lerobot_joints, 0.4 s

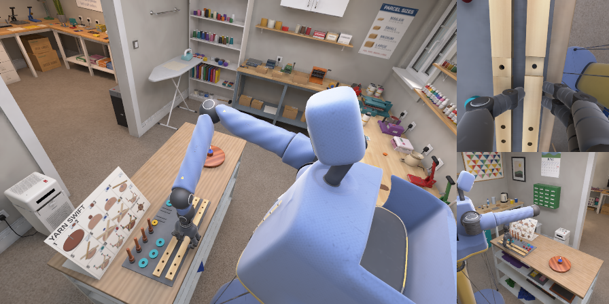R joints 91 1 -119 119 -64 -12 4, 460 125 36, 0 0 -100, -94 -35 0, 28, tips 0 -25 175, 15 25 178, -15 25 178. Torso joints 846. Base. Camera 89 475 1093, 40 -65 -65, -78 -61 13
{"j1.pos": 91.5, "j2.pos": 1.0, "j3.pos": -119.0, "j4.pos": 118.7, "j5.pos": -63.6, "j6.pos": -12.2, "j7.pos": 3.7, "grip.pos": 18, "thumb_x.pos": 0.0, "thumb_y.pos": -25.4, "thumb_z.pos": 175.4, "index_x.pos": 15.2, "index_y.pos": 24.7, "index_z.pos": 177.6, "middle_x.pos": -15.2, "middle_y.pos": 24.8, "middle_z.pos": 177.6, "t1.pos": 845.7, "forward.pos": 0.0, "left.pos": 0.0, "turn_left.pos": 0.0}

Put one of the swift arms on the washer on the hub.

{"j1.pos": 96.4, "j2.pos": 4.3, "j3.pos": -116.6, "j4.pos": 122.5, "j5.pos": -64.3, "j6.pos": -8.2, "j7.pos": 3.5, "grip.pos": 8, "thumb_x.pos": 0.0, "thumb_y.pos": 2.4, "thumb_z.pos": 163.5, "index_x.pos": 15.2, "index_y.pos": 2.8, "index_z.pos": 169.6, "middle_x.pos": -15.2, "middle_y.pos": 1.8, "middle_z.pos": 168.6, "t1.pos": 845.7, "forward.pos": 0.0, "left.pos": 0.0, "turn_left.pos": 0.0}
